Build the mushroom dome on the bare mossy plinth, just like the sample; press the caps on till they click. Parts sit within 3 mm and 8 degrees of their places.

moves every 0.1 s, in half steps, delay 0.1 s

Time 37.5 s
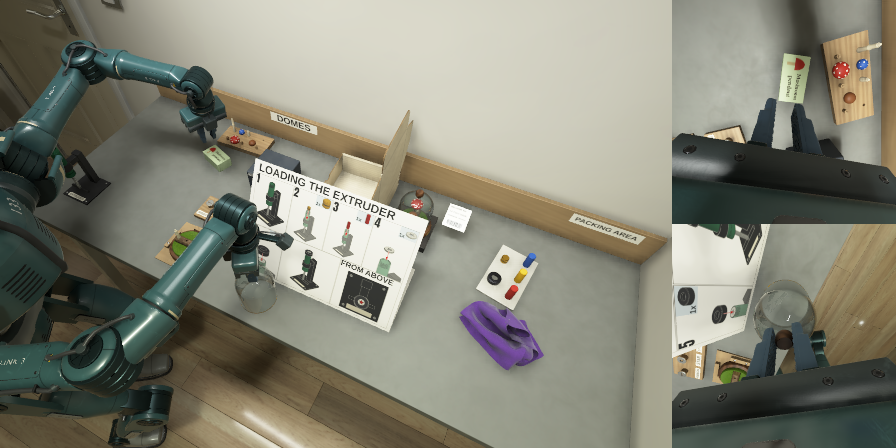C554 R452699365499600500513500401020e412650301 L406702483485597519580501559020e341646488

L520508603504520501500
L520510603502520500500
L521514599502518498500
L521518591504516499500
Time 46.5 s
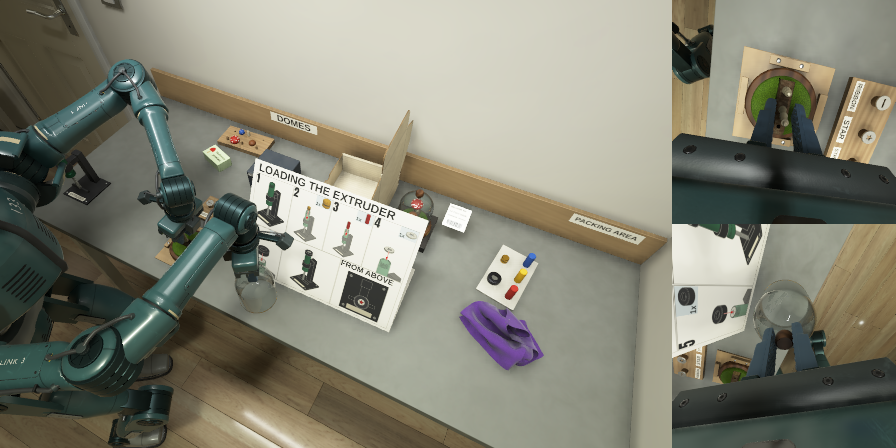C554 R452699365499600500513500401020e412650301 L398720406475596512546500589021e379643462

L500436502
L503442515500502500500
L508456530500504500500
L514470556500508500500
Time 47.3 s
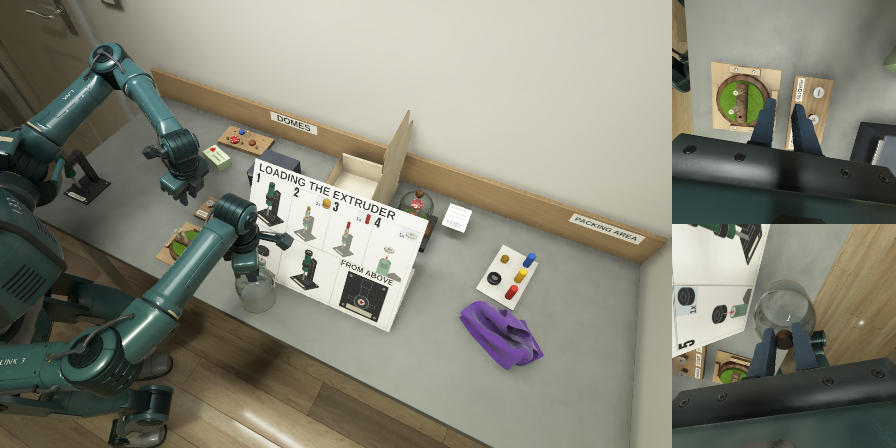C554 R452699365499600500513500401020e412650301 L403704424477596514554501584021e367639473

L528496605500520498500e460514532
L528498605500522500500e463514529
L528498605500522500500
L528500605500522498500
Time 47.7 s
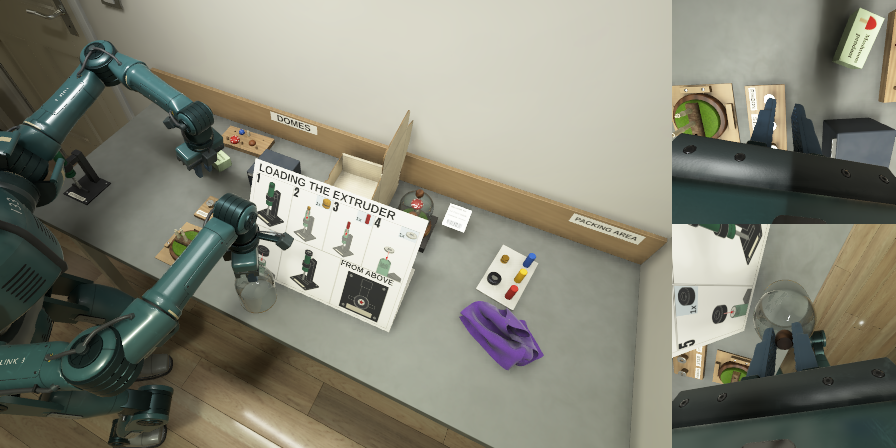C554 R452699365500600500513500401020e412650301 L409703450480596518568501573021e358642480

L526504606502524498500
L526506604502524500500
L528506603500522500500
L530508603500522498500e493506505
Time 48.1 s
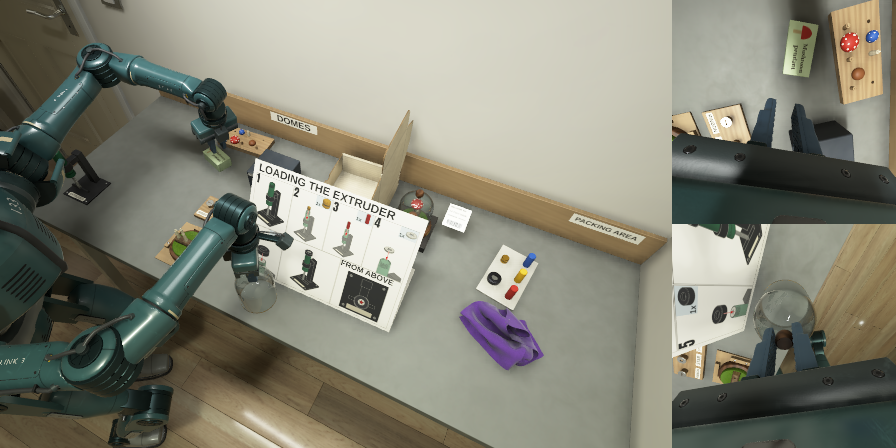C554 R452699365500600500513500401020e412650301 L415703473483596521580501560021e353645484

L528510605500522498500e498504502
L528512603500522498500
L529518601500520498500
L528522594500518498500
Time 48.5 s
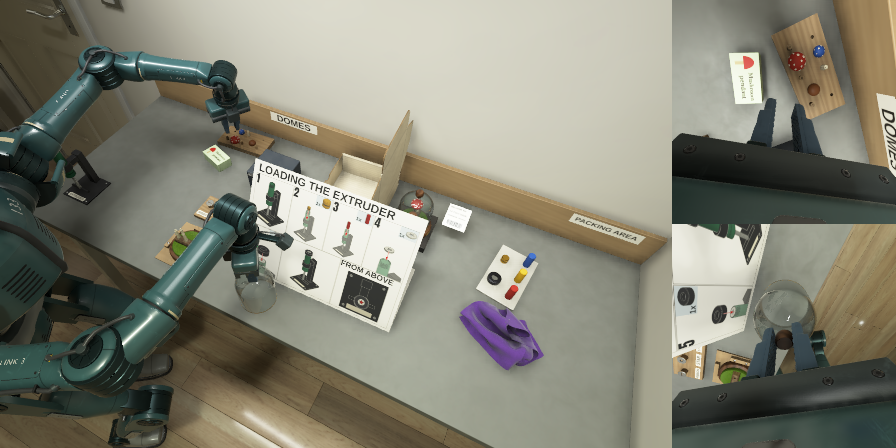C554 R452699365500600500513500401020e412650301 L421706496488597522588501547021e352647484

L526526586502516500500
L520532566502514500500
L515536544500510498500
L509534523
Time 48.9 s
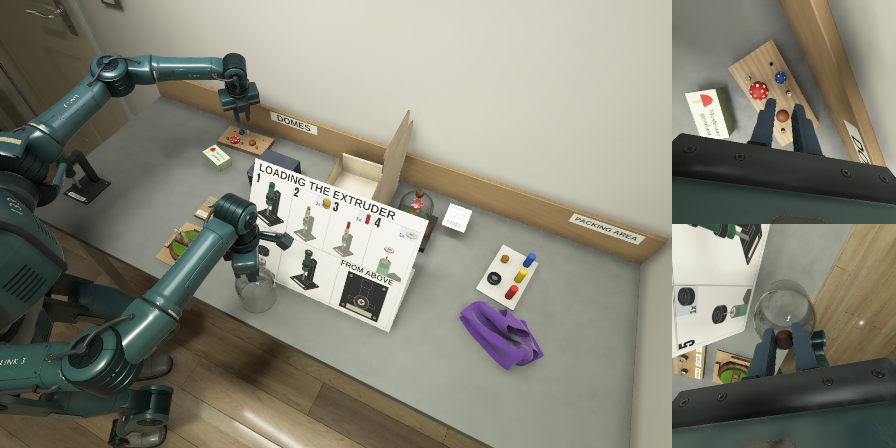C554 R452699365500600500513500401020e412650301 L425712514489597524593501537021e358651482

L505528507
L504516499
hold
L500500498
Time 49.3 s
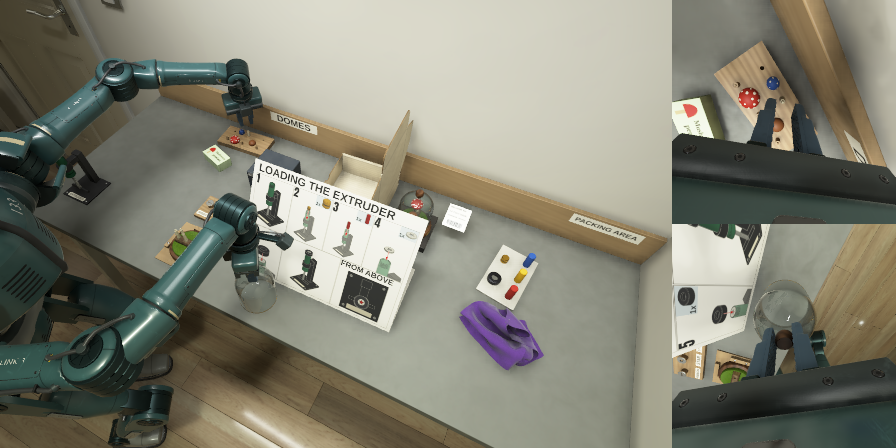C554 R452699365499600500513500401020e412650301 L426717516491597524593500536021e360654482

hold
L500502500
L500516500
L500532500
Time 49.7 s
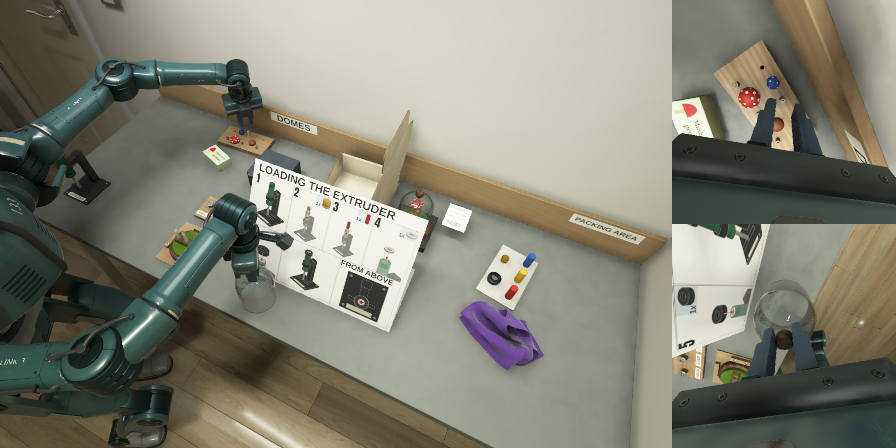C554 R452699365499600500513500401020e412650301 L426718515491597524593500536021e360654482

L500542500
L500544498
L500538498
L500526500
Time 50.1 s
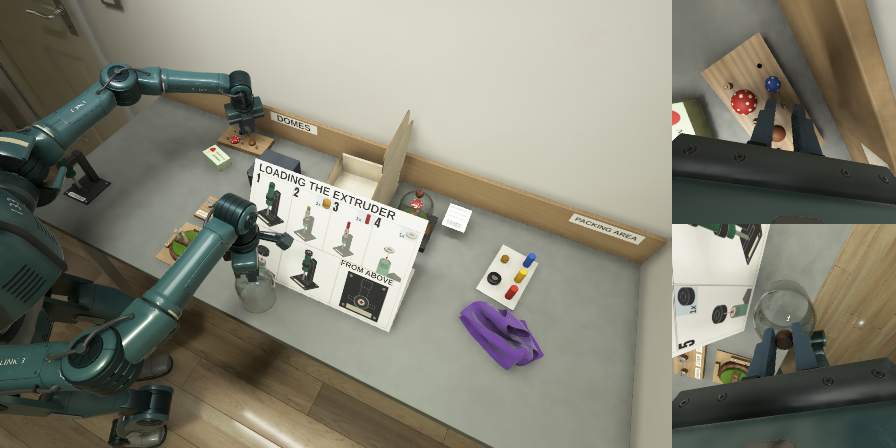C554 R452699365499600500513500401020e412650301 L426727515490597524593500536021e361658481

L500514500
hold
hold
hold
L500498500500500500480
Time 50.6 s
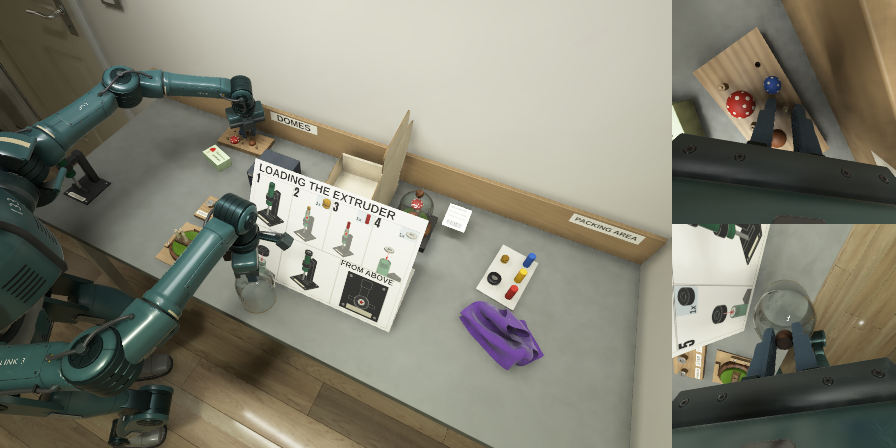C554 R452699365499600500513500401020e412650301 L426730515491597524593500536021e361659481

hold
hold
hold
hold
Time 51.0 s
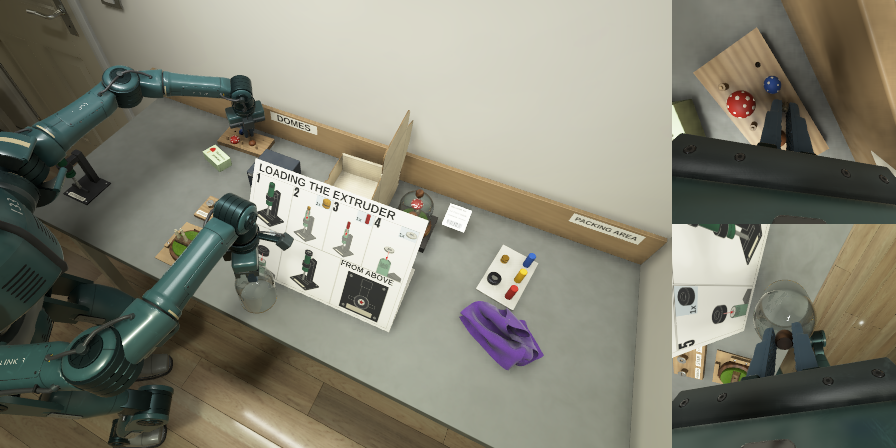C554 R452699365499600500513500401020e412650301 L426729515491597524593500536007e361659481

hold
L500492500
L500476500
L500456500
L498440498
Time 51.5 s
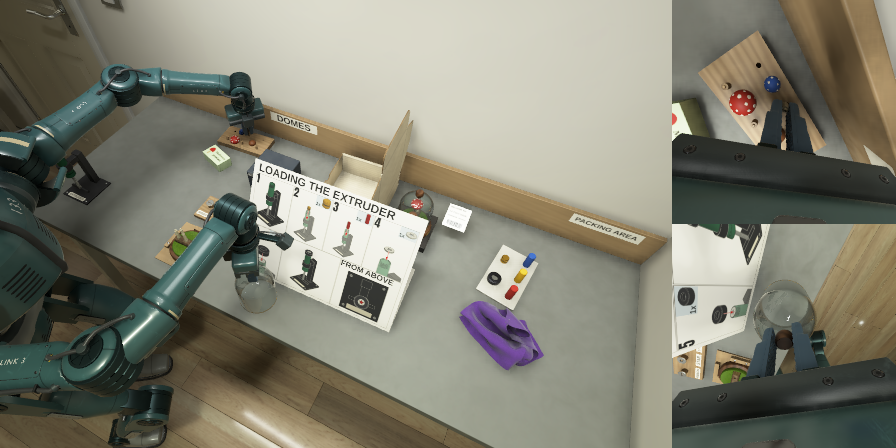C554 R452699365499600500513500401020e412650301 L426726515491597524593500536007e361658481

L496440481500498500500e487466503
L491450457500492500500
L486460433500488502500
L482468414500484502500
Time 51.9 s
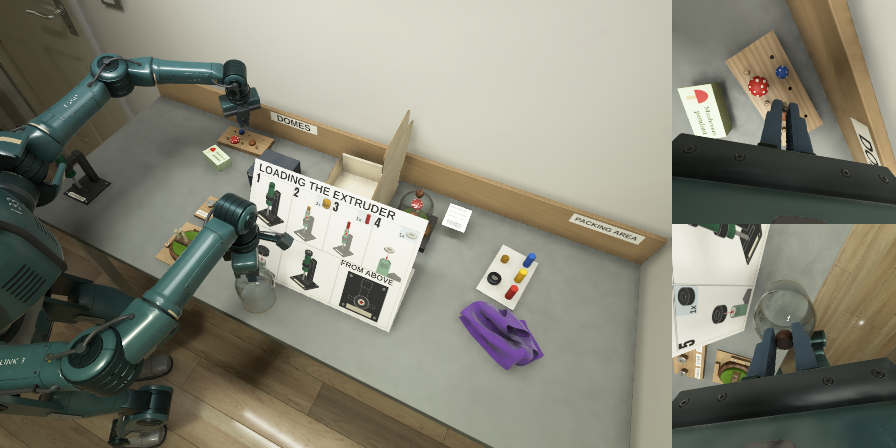C554 R452699365499600500513500401020e412650301 L425714509490597524592500540007e358652482

L481474402500482500500
L478478397500480500500
L478482395498480502500
L481486393498478502500e506484493
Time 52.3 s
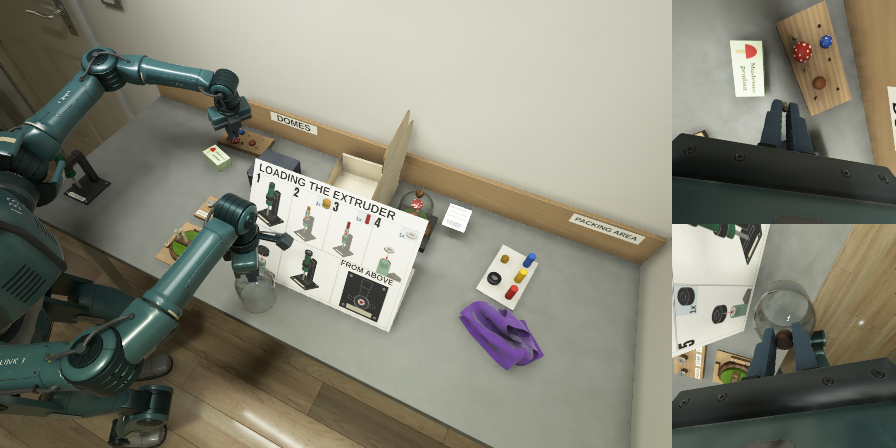C554 R452699365499600500513500401020e412650301 L421708487487596523586499552007e354648484

L481488393498478500500e513480489
L479490393500478500500
L479492393500478502500
L481492391498478502500
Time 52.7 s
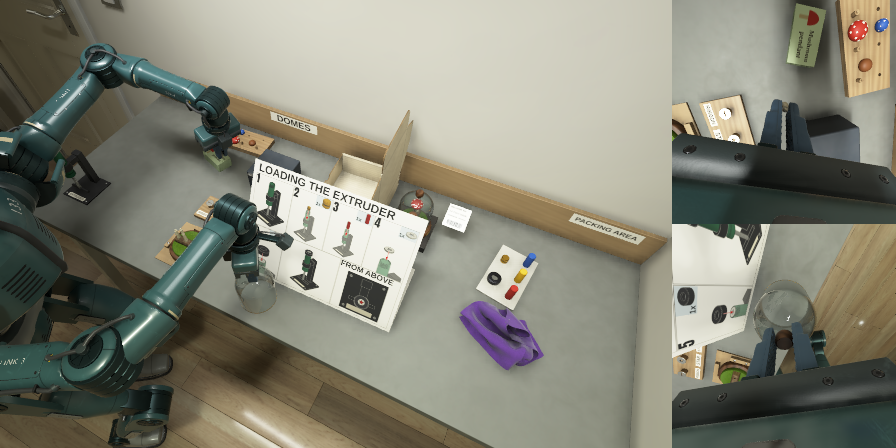C554 R452699365499600500513500401020e412650301 L416705463484597520576499565007e356645482

L481492393498478502500
L479494393498478500500
L479496393500478500500e536478467
L481498393500478502500
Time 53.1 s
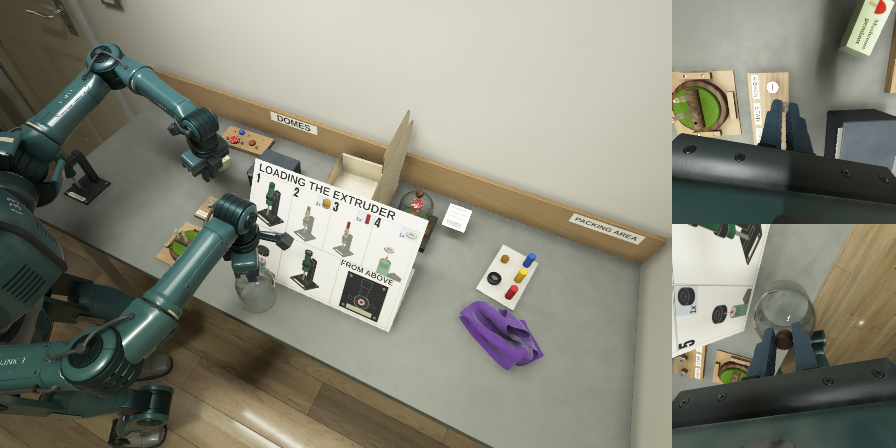C554 R452699365499600500513500401020e412650301 L412704439480597517564500577007e363642477

L481498393498480500500
L480500395498480500500
L482502404500482500500
L485506413500486500500
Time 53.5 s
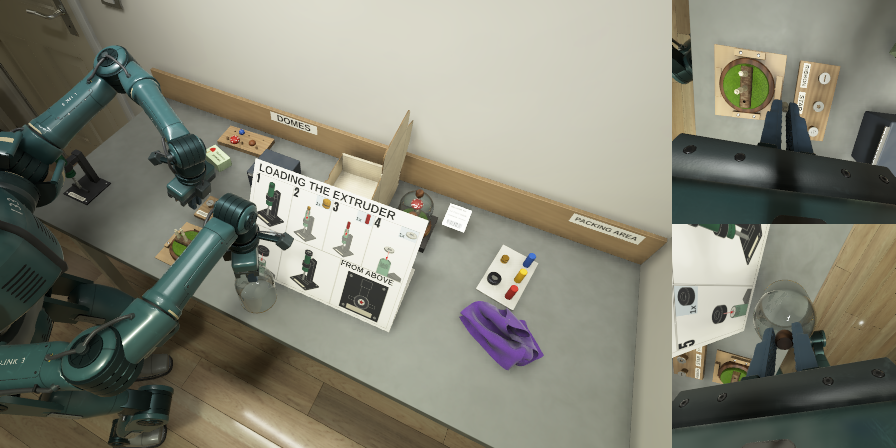C554 R452699365499600500513500401020e412650301 L408703416478597514552500586007e372638468

L487514431498490500500
L492524455498494500500e520498474
L495538476
L498550491
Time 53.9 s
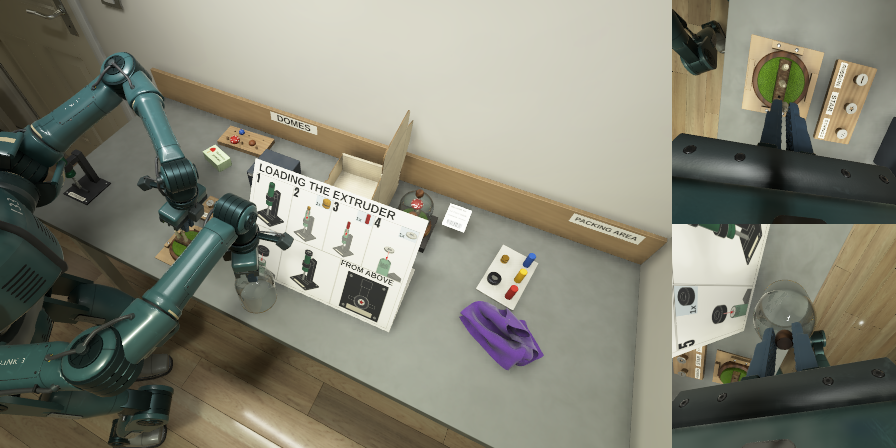C554 R452699365499600500513500401020e412650301 L405707403477597512546500589007e379637459

L500550498
L502538500
L500522500
L500510502
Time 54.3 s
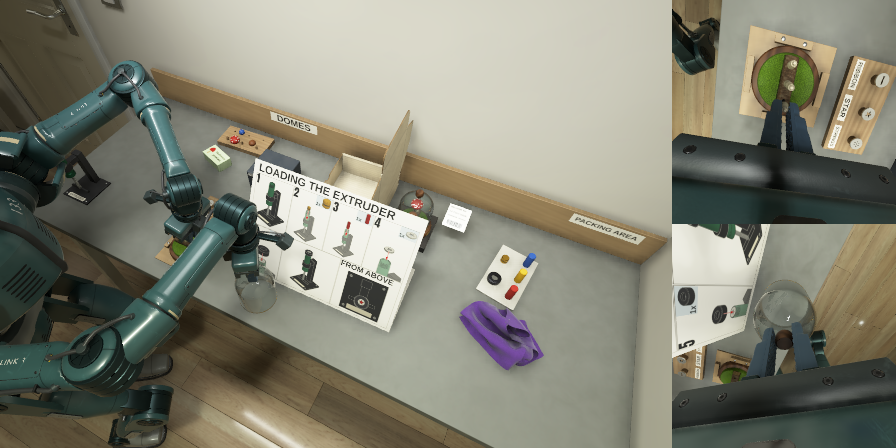C554 R452699365499600500513500401020e412650301 L405717402477597512546500589007e382642458

hold
hold
hold
L498504500
L498508500
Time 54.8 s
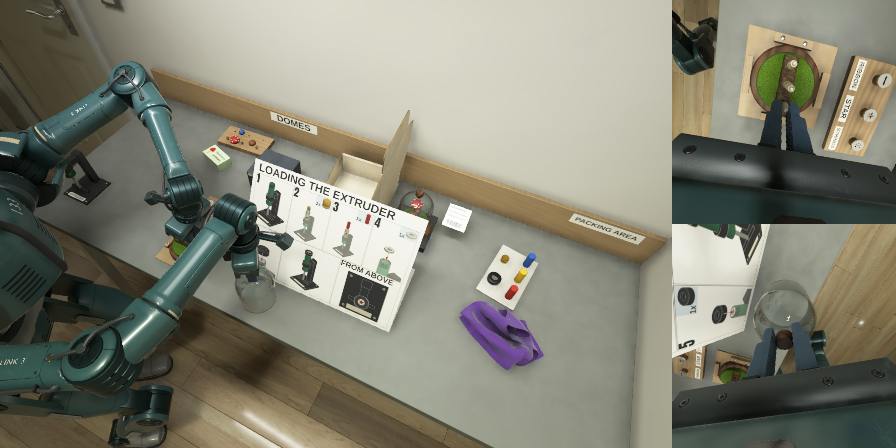C554 R452699365499600500513500401020e412650301 L405718402477597512546500589007e382642458

L500512500
L500512500
hold
hold
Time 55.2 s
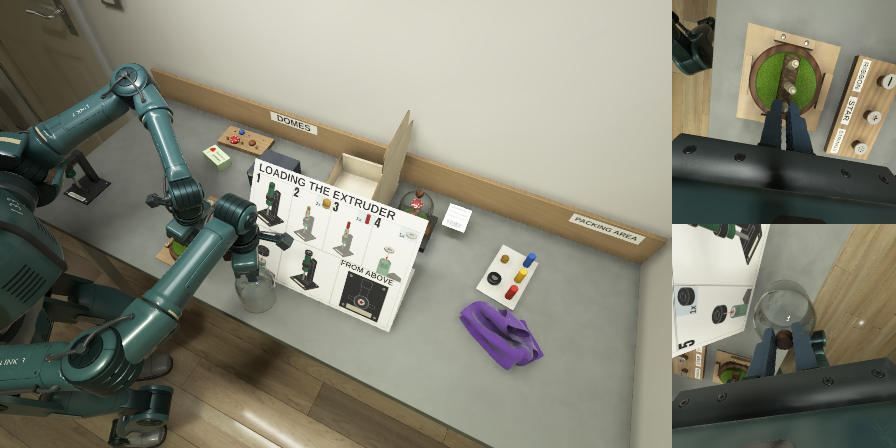C554 R452699365499600500513500401020e412650301 L405720402477597512546500589007e382643458

L500500500
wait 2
L500502500
L500504500
L500506500
L500506500
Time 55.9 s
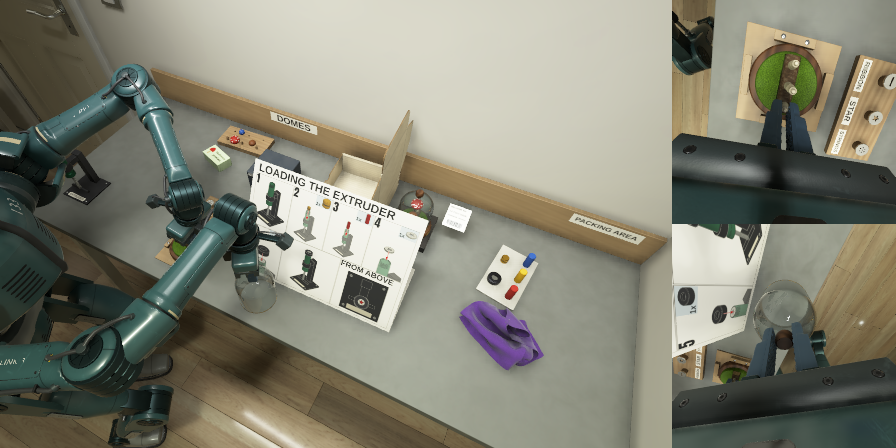C554 R452699365499600500513500401020e412650301 L405721402477597512546500589007e382644458

L500508500
L500510500
L500508500
L500506500
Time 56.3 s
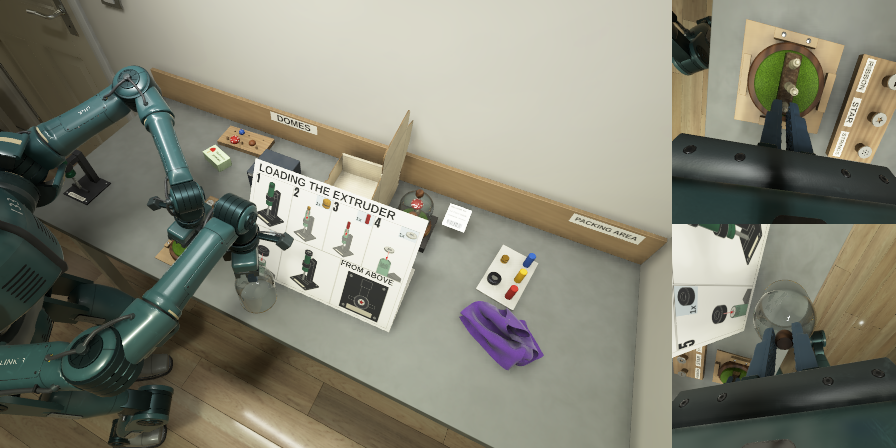C554 R452699365499600500513500401020e412650301 L405723402477597512546500589007e383645458

L500504500
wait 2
L500504502500498500526
hold
L500504500500500500500
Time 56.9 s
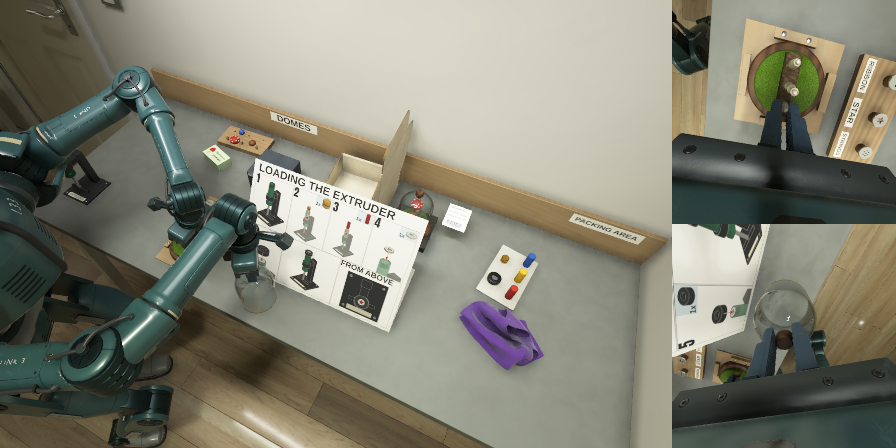C554 R452699365500600500513500401020e412650301 L405723402477597512545500589010e383645458

hold
hold
hold
L498490500
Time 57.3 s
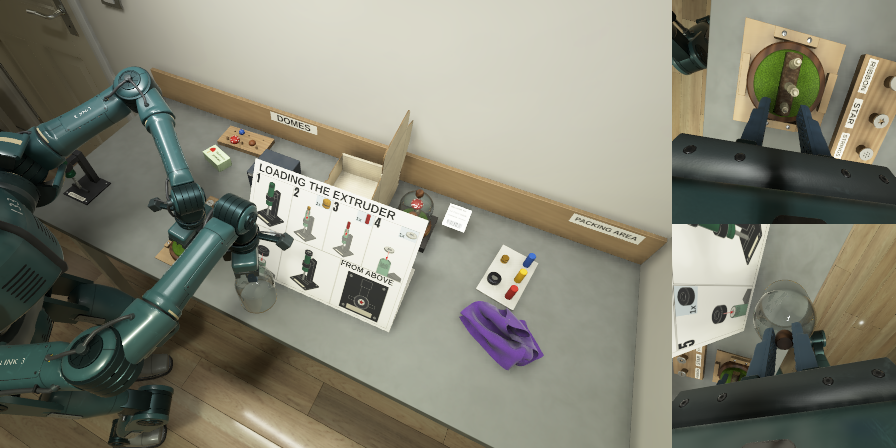C554 R452699365499600500513500401020e412650301 L405724402477597512545500589033e383645458

L498474500
L500454500
L500436500
L501432506
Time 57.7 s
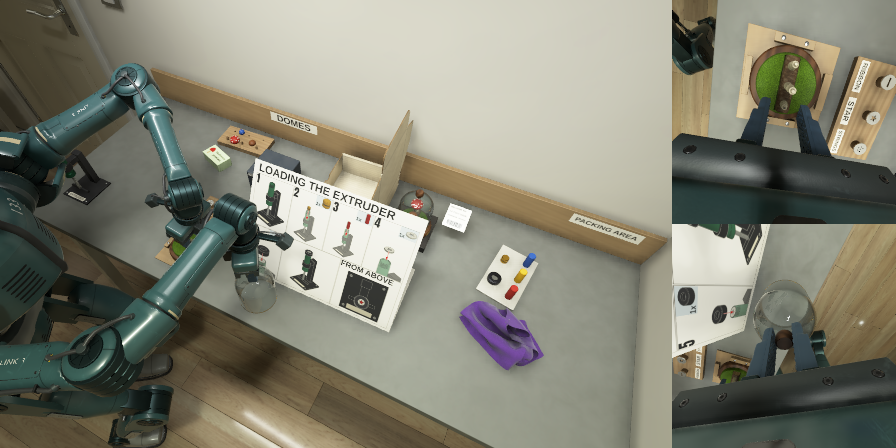C554 R452699365499600500513500401020e412650301 L405718402477597512545500589033e382643458

L504440517
L510452539498502498500e470478524
L516464565497502495500e458484540
L518474584497502495500e454500549
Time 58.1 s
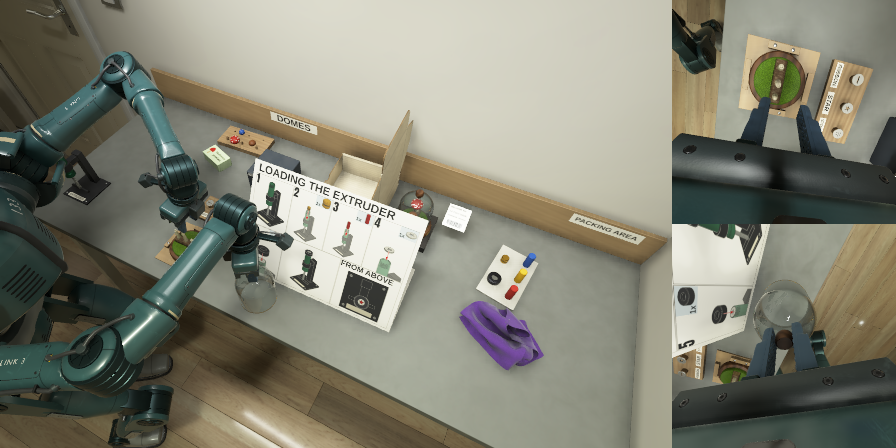C554 R452699365499600500513500401020e412650301 L406705407478597511546500589033e377637462

L522482595497502495500e452510551
L525486602497502495500
L526490604497502493500
L526494604497502493500
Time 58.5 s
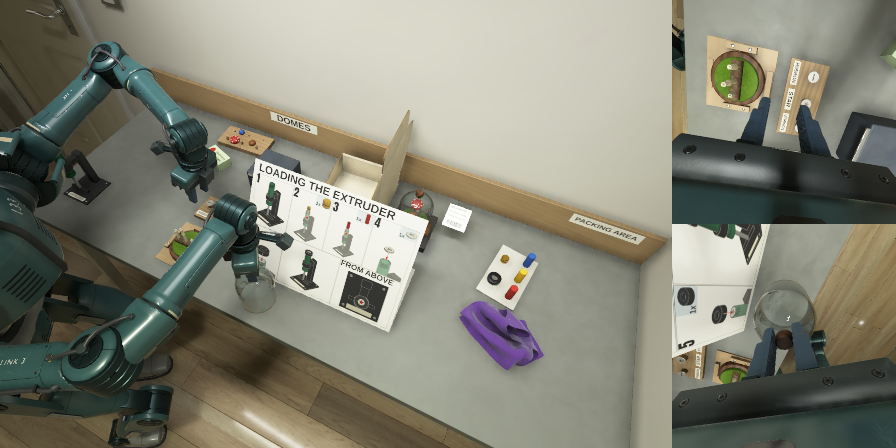C554 R452699365499600500513500401020e412650301 L411700427482598509547501588033e366638473

L526498602497502493500
L526502602497504493500
L525504602497504493500e469512522
L525506602497502493500e474510517
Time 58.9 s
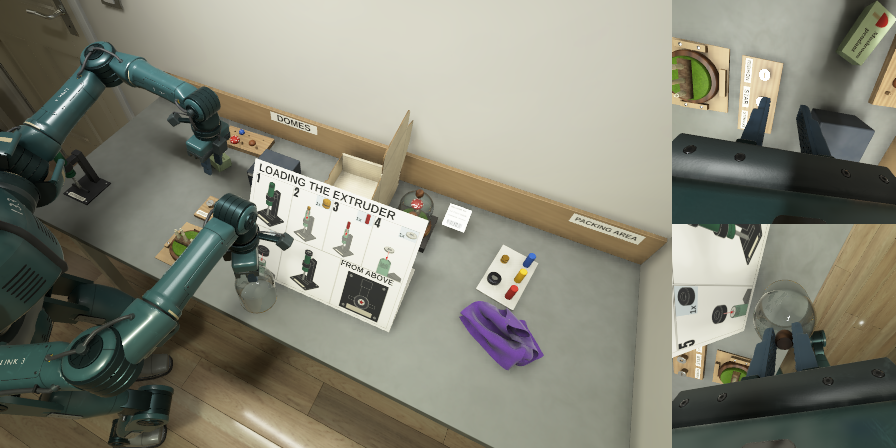C554 R452699365499600500513500401020e412650301 L417699450487599506549501587033e357643481

L526508602498502491500e480516514
L526512602497502493500e488516510
L527516600497502493500e495514505
L525520600497504493500e502514502
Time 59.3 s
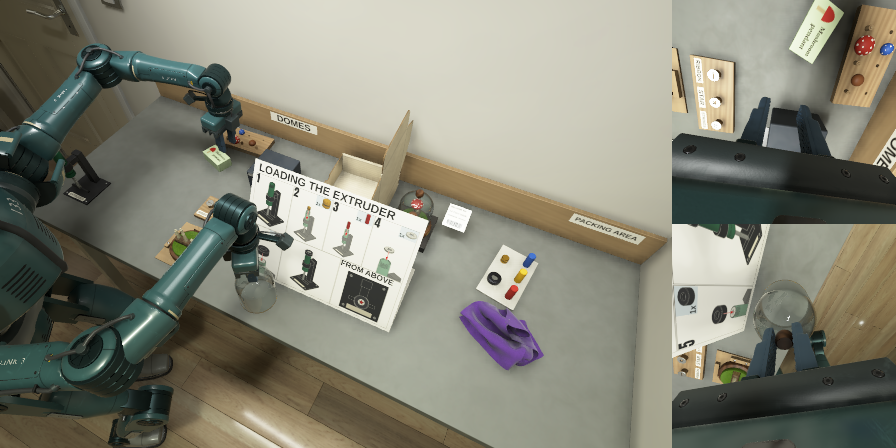C554 R452699365500600500513500401020e412650301 L422701473492600504550501586033e352646484

L523526599497504493500
L524532593497502493500
L523540583497502493500
L519544564499502494500
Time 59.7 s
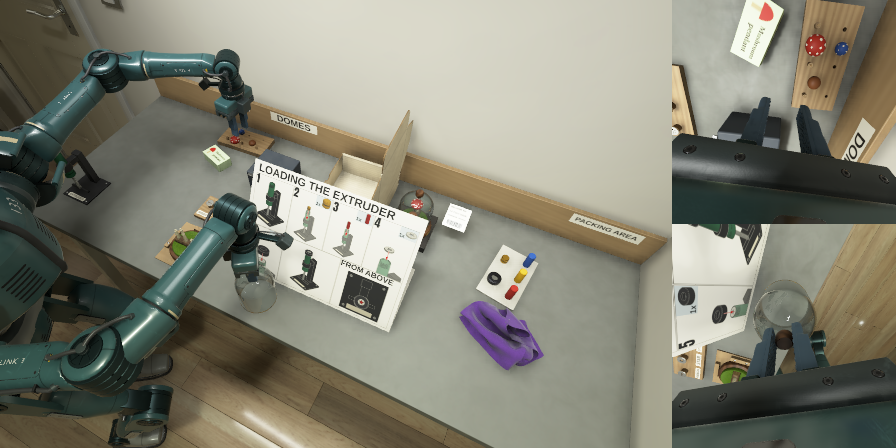C554 R452699365500600500513500401020e412650301 L427707495497600501552501585033e355650484

L513548542
L509544523500500498500
L505536507
L502522500
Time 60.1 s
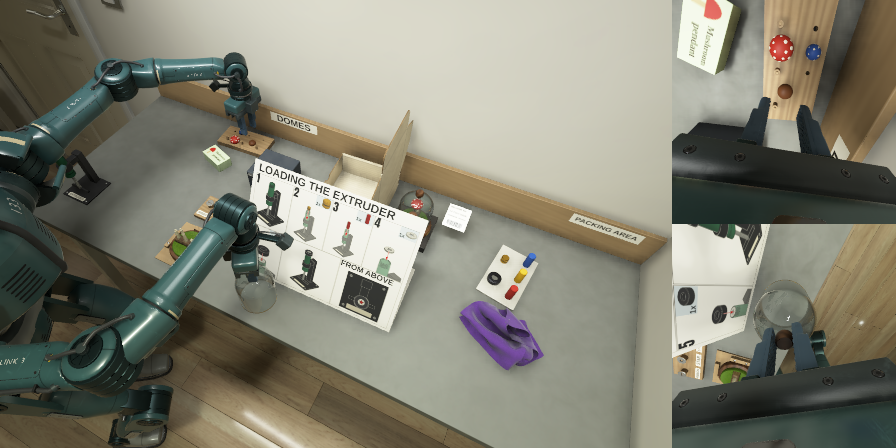C554 R452699365499600500513500401020e412650301 L430717506499600500553500585033e359655482

L500510500
hold
hold
hold
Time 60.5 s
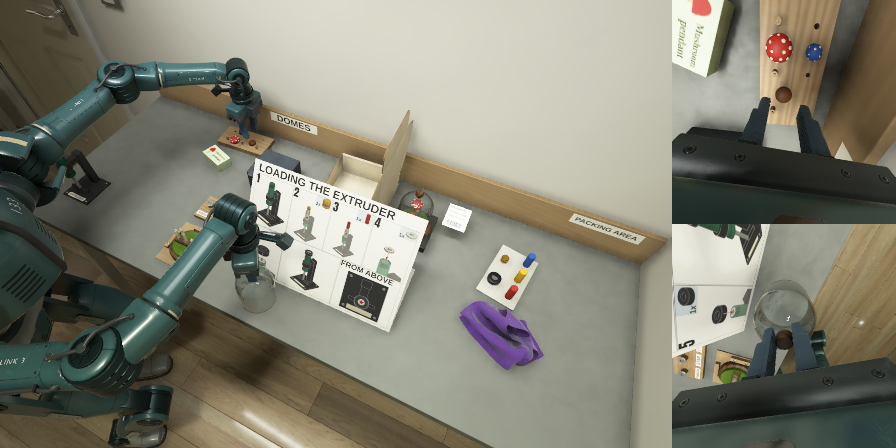C554 R452699365499600500513500401020e412650301 L430720506500600500553500585033e360656482

L500512500
L500526498
L500534498
L500534498
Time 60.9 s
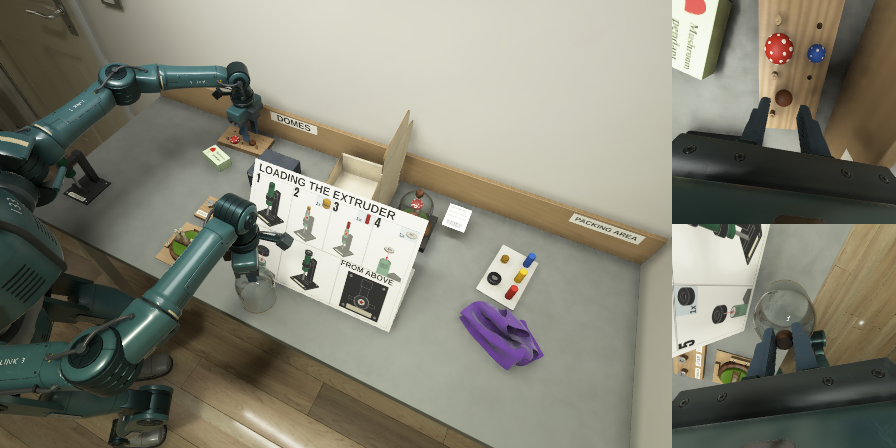C554 R452699365499600500513500401020e412650301 L430724506500600500553500585033e360658482

L500528500
L500522500
hold
L500502500
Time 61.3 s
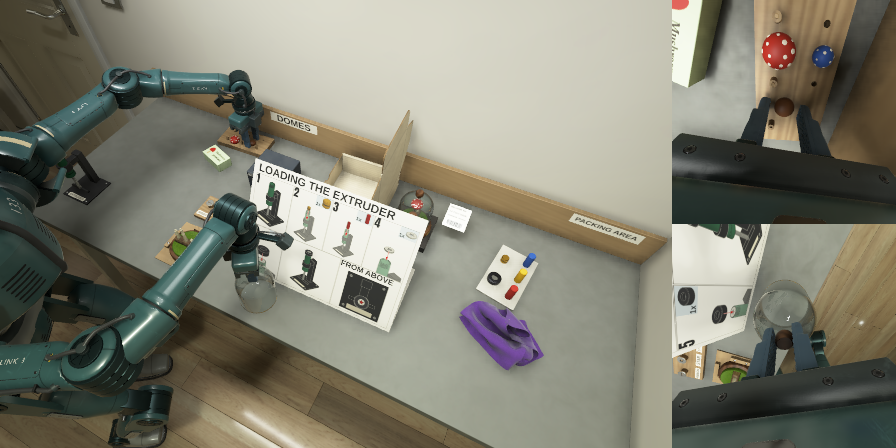C554 R452699365499600500513500401020e412650301 L430730506500600500553500585033e361660482

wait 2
L500502500
hold
L500502500
hold
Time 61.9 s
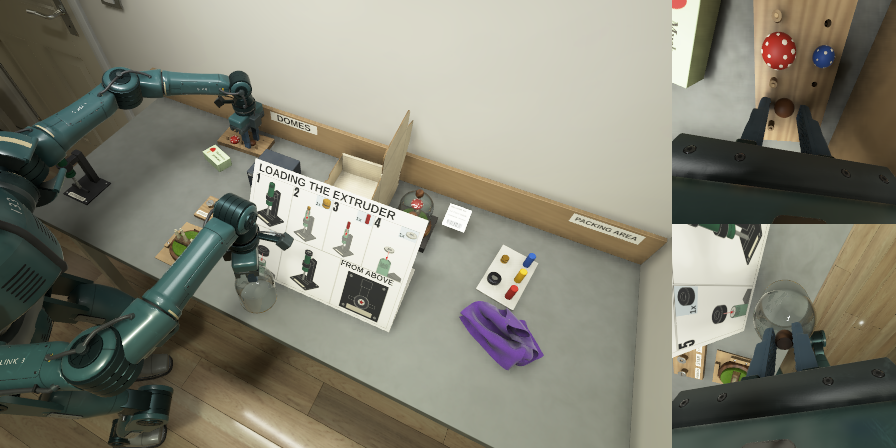C554 R452699365499600500513500401020e412650301 L430730506500600500553500585033e361660482

hold
hold
L500500500500500500467
hold
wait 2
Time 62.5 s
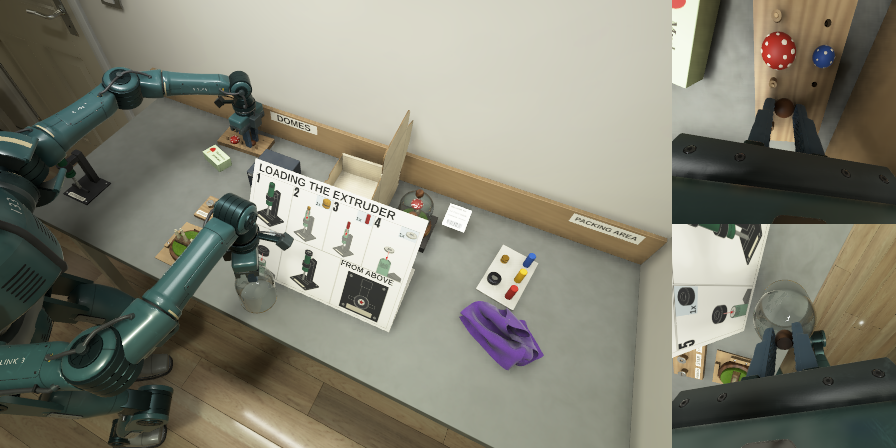C554 R452699365499600500513500401020e412650301 L430730506500600500553500585023e361661482

L500490500
L498474500
L496458491
L490450473
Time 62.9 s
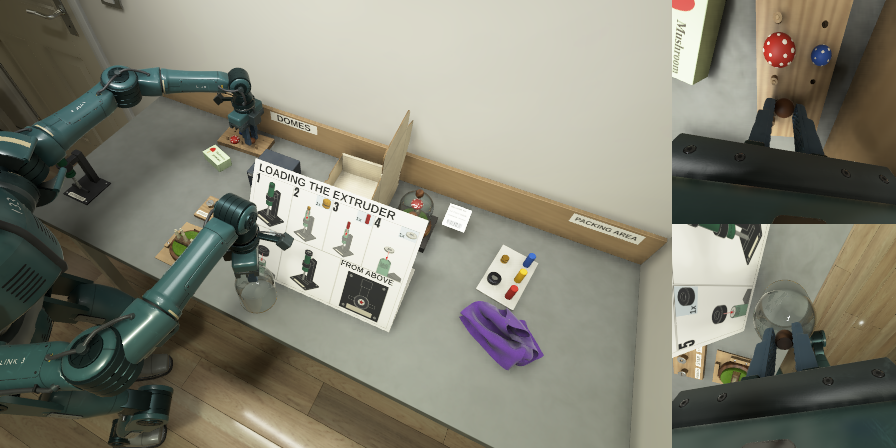C554 R452699365499600500513500401020e412650301 L430726505500600500553500585023e360660482

L482452451
L473456428498498500500e455472519
L466462413e455472517
L462466405500498502500e460484514
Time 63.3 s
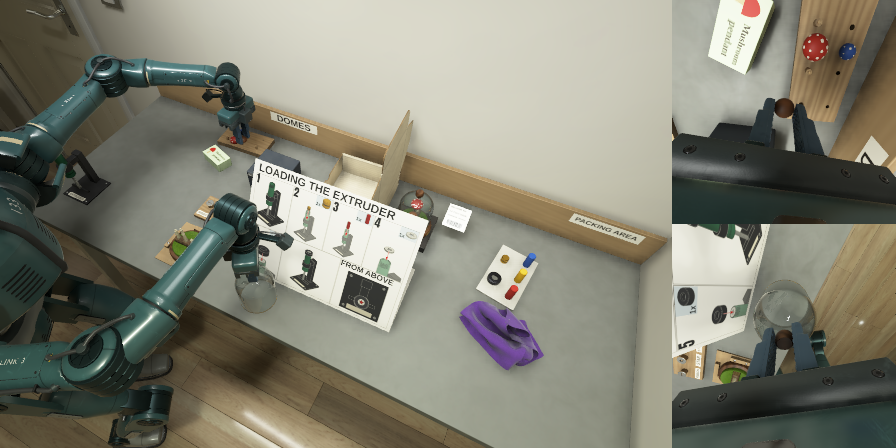C554 R452699365499600500513500401020e412650301 L426716493501600500552500585023e352654486

L462472402500496502500
L463476400
L463478400498498500500
L463480400498498502500
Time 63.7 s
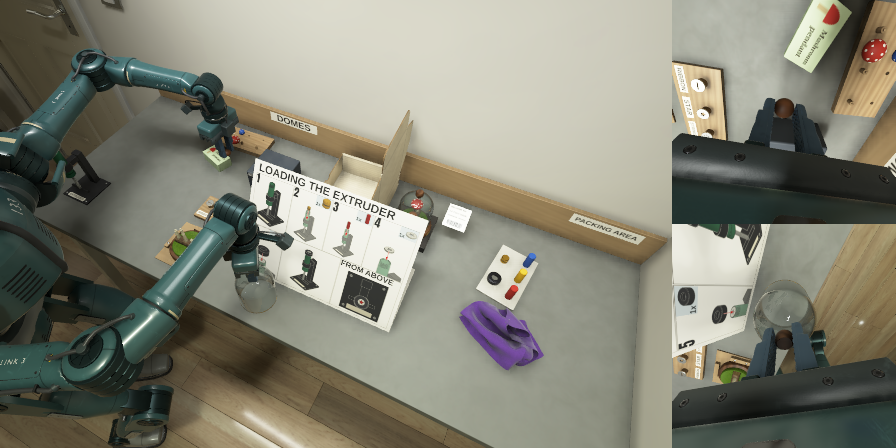C554 R452699365499600500513500401020e412650301 L417710471501600501551499586023e345651488

L463482400500496502500
L463484398e510482494
L461486397498498502500e514478491
L461488399498496502500
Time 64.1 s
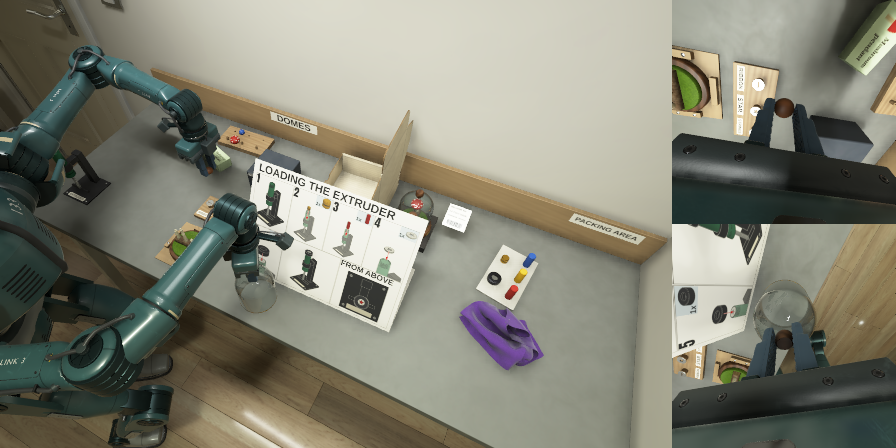C554 R452699365499600500513500401020e412650301 L409706449500600501549499587023e344649488

L463490400
L463490400500498500500
L462492402
L466494406498498500500e546470467
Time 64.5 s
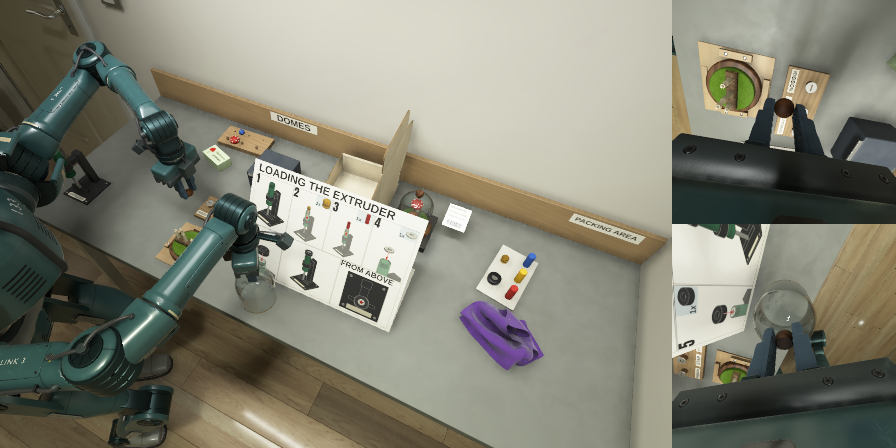C554 R452699365499600500513500401020e412650301 L401704426500600501547499588023e351644484

L471500418498498502500e544470467
L476504433
L482510453
L491520475498498500500
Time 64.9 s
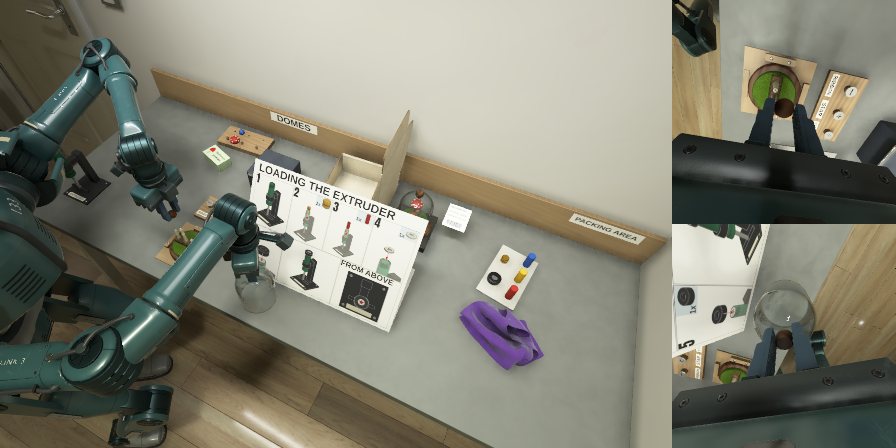C554 R452699365499600500513500401020e412650301 L394704410500600500546500589023e361638477

L497520493
hold
hold
hold
L502518500
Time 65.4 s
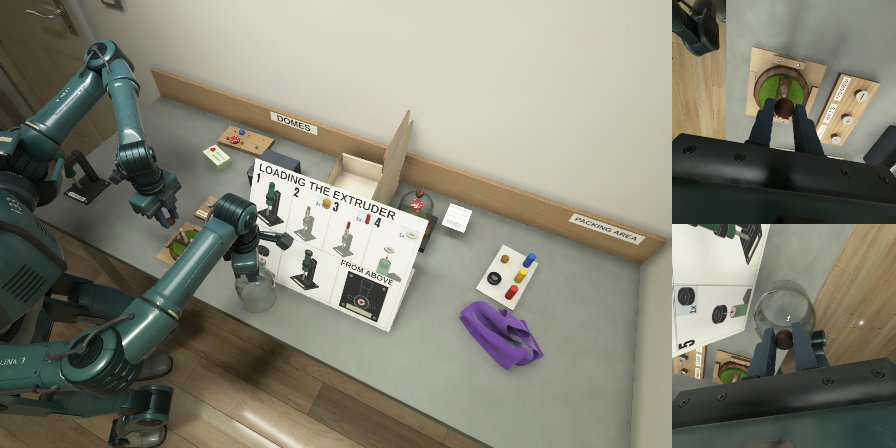C554 R452699365499600500513500401020e412650301 L394707408500600500545500589023e363639476

L502534500
L500536500
L500528500
L500516500
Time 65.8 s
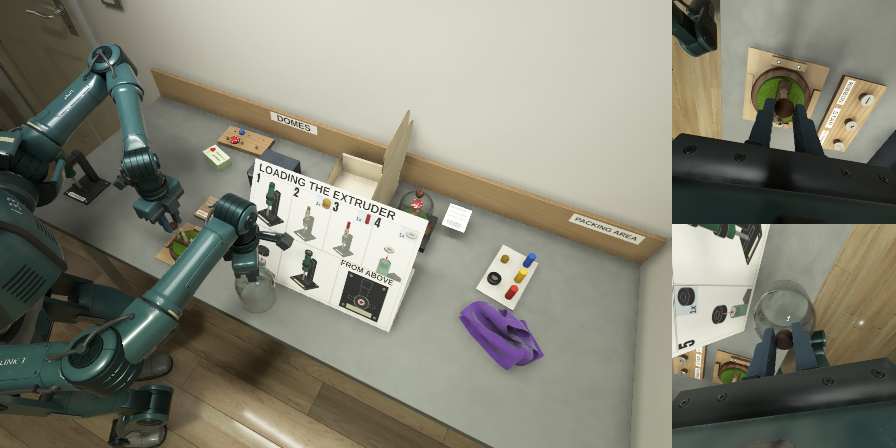C554 R452699365499600500513500401020e412650301 L394712408500600500545500589023e365642475

hold
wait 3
L498500500
L498504500
L500506500
